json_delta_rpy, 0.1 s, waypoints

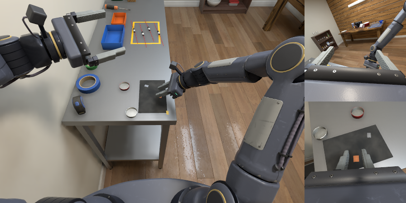R 541 -79 40, 23 68 -69, 95 -31 1, 33. L 457 72 392, 46 -88 -7, -83 -41 -38, 110. Camera 46 -5 635, 59 -5 -80, -8 -100 0

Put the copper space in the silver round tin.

{"right": {"position": {"x": -1.0, "y": -1.4, "z": -9.7}, "rotation": {"roll": 0.3, "pitch": -0.3, "yaw": 0.5}, "grip": 0.21}, "left": {"position": {"x": -0.2, "y": -0.2, "z": -0.3}, "rotation": {"roll": 0.0, "pitch": -0.1, "yaw": 0.0}}}
